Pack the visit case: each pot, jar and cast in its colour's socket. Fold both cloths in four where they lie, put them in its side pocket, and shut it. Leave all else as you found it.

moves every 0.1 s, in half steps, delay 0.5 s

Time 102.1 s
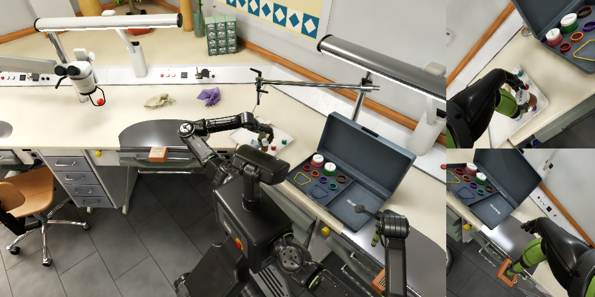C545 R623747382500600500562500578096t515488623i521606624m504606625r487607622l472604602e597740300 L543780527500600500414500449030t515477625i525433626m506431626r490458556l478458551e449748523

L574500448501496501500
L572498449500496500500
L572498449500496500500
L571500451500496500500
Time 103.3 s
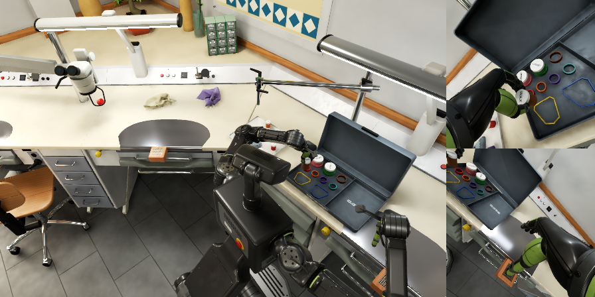C545 R624747382500600500562500578096t515488623i521606624m504606625r487607622l472604602e597740300 L591780494499600500419500441030t516477625i524432626m506432626r490457556l478458551e519759525

L562510494
L561514501
L561512504
L558514504
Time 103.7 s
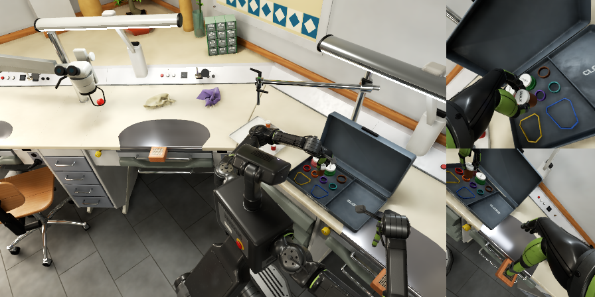C545 R624747382500600500562500578096t515488623i521606624m504606625r487607622l472604602e597740300 L607780484499600500421499438030t516477625i524432626m506432626r490457556l478458551e534754517

L543514506t500478494
L527516508
L518518510
L512518511
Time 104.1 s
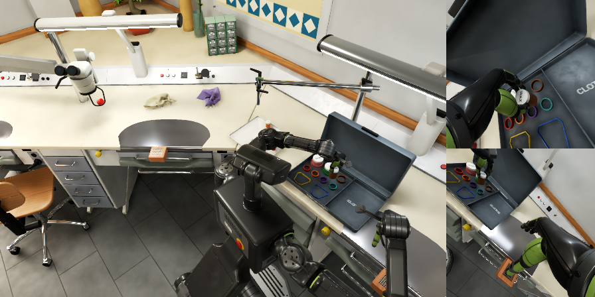C545 R624747382500600500562500578096t515488623i521606624m504606625r487607622l472604602e597740300 L621783482500600500422500438030t516477625i524432626m506432626r490457556l478458551e542755510

L509514508
L506508505
hold
hold
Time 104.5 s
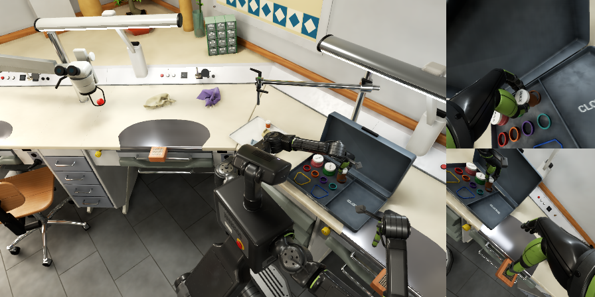C545 R624747382500600500562500578096t515488623i521606624m504606625r487607622l472604602e597740300 L631786483500600500422500438030t515477624i524432626m506431626r490457556l478458551e546756506

hold
L496498502
hold
L497500500
